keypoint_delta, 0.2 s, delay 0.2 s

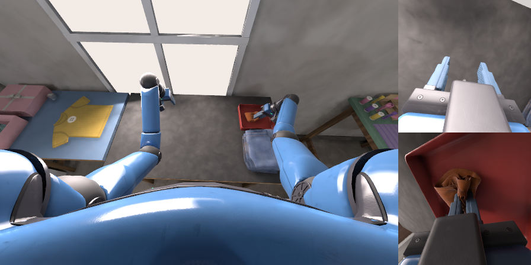R 393 751 520, -47 87 13, 87 48 -9, 12. L -183 611 525, 12 94 31, 99 -13 0, 58. Base. Head 0 62. Camera 783, 0 88 47, 100 0 0

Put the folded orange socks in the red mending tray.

R494494499501503501532512497 L500500500 B500500500
